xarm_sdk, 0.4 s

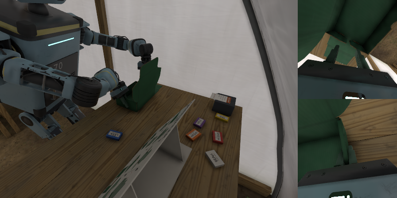R 415 63 31, 55 -20 -81, -34 -94 1, 9. L 488 296 111, 0 -1 -100, -100 6 0, 51. Base. Camera 654 -601 544, -13 82 -56, 99 17 1
right.set_servo_cartesian([414.9, 63.2, 30.6, 179.4, -35.7, -19.3])
right.set_gripper_position(71)
left.set_servo_cartesian([487.6, 296.2, 111.0, -179.9, -0.4, -93.3])
left.set_gripper_position(390)
base.move(0.0, 0.0, 0.0)

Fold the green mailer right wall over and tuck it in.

right.set_servo_cartesian([413.8, 13.4, 28.6, 179.0, -35.9, -19.2])
right.set_gripper_position(0)
left.set_servo_cartesian([491.9, 307.4, 110.0, -180.1, 0.2, -75.8])
